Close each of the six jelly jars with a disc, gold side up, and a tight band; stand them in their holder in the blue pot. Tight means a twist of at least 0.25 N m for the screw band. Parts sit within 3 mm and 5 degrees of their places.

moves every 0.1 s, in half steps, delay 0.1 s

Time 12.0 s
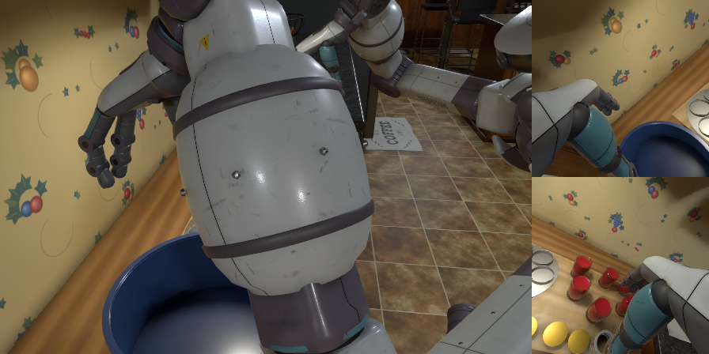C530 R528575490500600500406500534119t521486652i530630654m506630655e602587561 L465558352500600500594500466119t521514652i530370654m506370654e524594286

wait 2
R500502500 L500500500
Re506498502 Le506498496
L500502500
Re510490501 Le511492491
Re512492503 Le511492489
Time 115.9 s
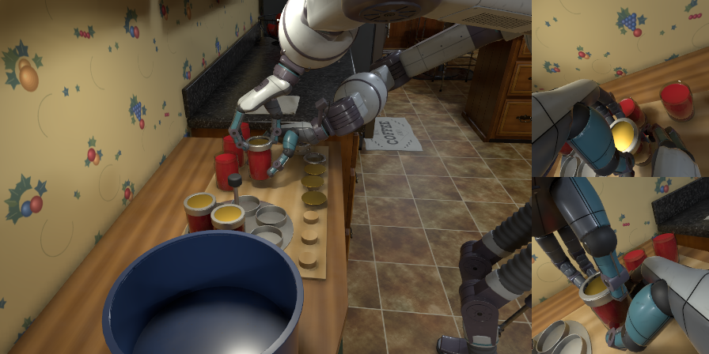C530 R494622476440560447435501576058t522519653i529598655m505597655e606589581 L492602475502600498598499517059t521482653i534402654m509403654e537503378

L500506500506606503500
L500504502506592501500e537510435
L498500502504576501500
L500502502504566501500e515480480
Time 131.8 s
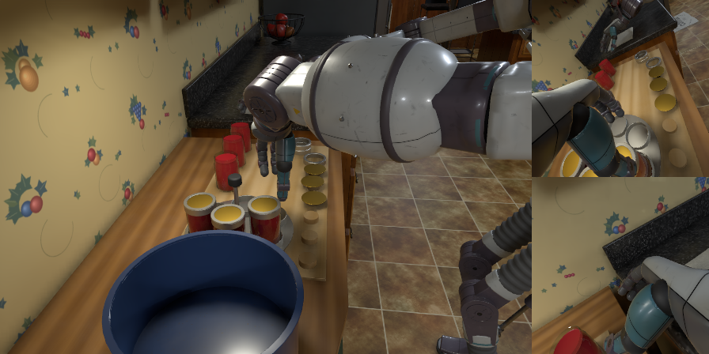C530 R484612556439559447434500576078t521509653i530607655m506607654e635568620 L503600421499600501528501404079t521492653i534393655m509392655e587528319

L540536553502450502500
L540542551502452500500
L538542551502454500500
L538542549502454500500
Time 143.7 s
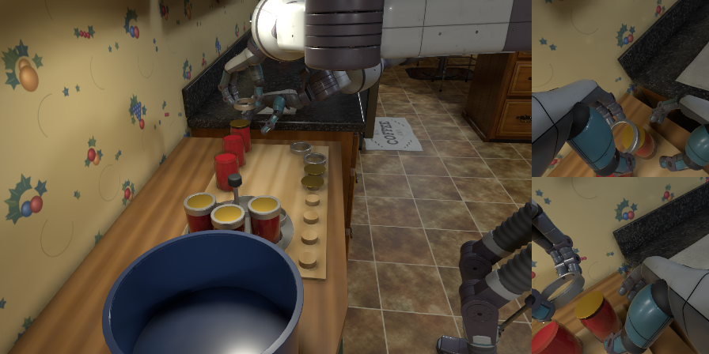C530 R487619538439559447434500576074t521511653i529605655m506605654e631577613 L481593526500600500588500453059t522484653i534405654m509404655e528524400

R456542462500500500500t500504500i500495500m500495500e459526457 L500502500498422500500
R465536468t500504500i500495500m500495500e466518462 L500502500498406500500
R475522478t500504500i501500500m500495500e476512472 L500498500498396502500
R488514486t500504500i500501500m500495500 L502500500496390499500
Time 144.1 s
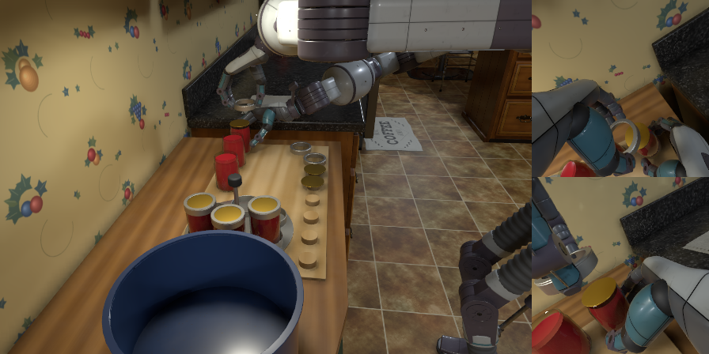C530 R479626531439559447434500575063t522516653i529600655m506599654e623582605 L481593526500600500600500502059t522484653i534405654m509404655e526523412

Ri500496500m500499500 L504502501496390499500e498514619
Rt501516498i500488499m500494499 L504500501496390499500e506474623
Rt502527496i500482498m500491498 L502500498494392499500e514438622
Rt502531494i500481497m500489498 L500496498494398499500e521428615
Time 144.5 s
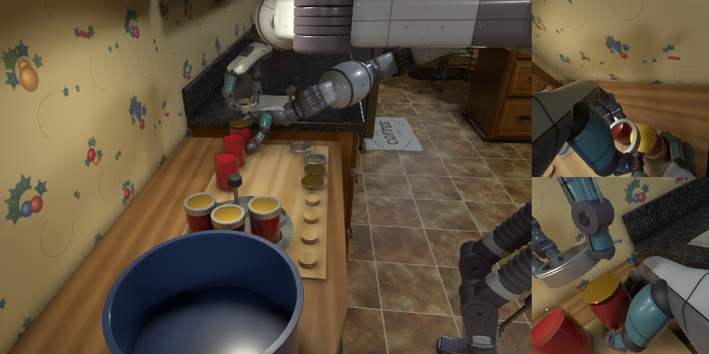C530 R477628530439559447434500575060t522518653i530599655m506598654e622583603 L481594526501600500571499571059t522484653i534405654m509404655e526524434

R502498498t502532494i499479497m500488498 L502496498496408499500e524440601
R510486491i499479496 L502496500498428500500e520464576
R521472485500500498500m500487497 L500494500498448500500
R525460482m500488497 L500498498498470498500
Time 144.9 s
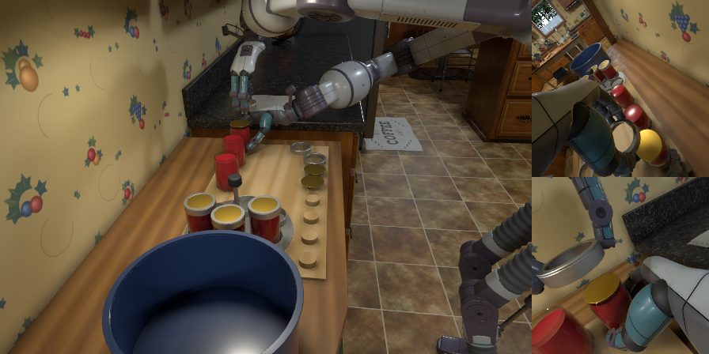C530 R478628529439559447434500575058t521519653i529598655m506597655e622583603 L482593525501600500515500599059t522484653i534405654m509404655e531512453

R525460486500500498500
R515474492500500498500
R506488499
hold
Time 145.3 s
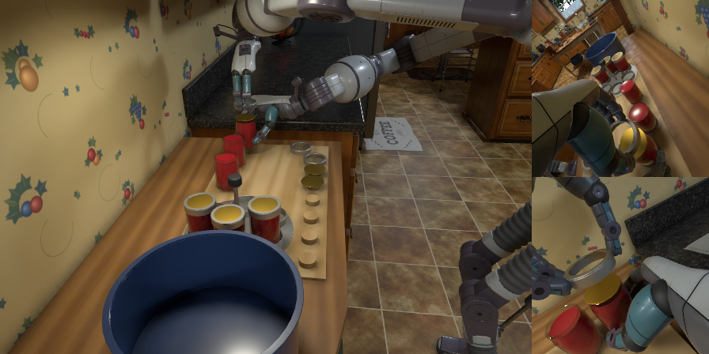C530 R483621526440560447435501576058t520518653i529597654m505597654e623581605 L482593525502600499501500600059t522484653i534405654m509404655e531513456

hold
L496516499498500500500e503504509
L494530497498500498500e502514512
L496538497498500498500
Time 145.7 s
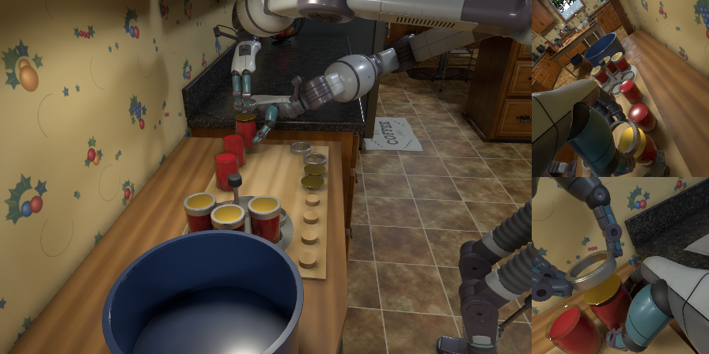C530 R482621526440560447434501575058t520518653i529597654m505597654e623580605 L481594525502600499502501600059t522484653i534405654m509404655e531513456

L498530500
L500524500
L502518498
L502512498
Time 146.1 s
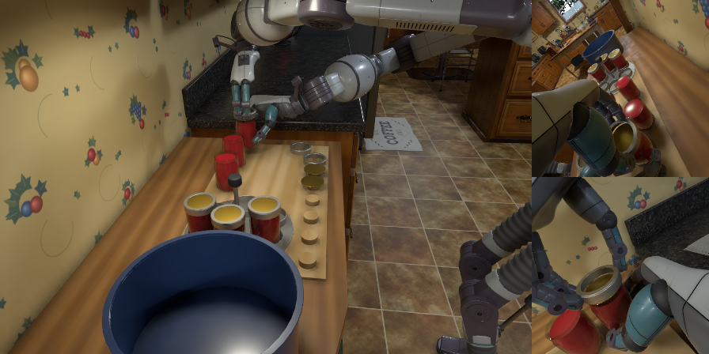C530 R482621526440560447434501575058t520518653i529597654m505597654e623580605 L481601525504600498502502600059t522484653i534405654m509404655e532517458

L500508500
L500506500
hold
hold
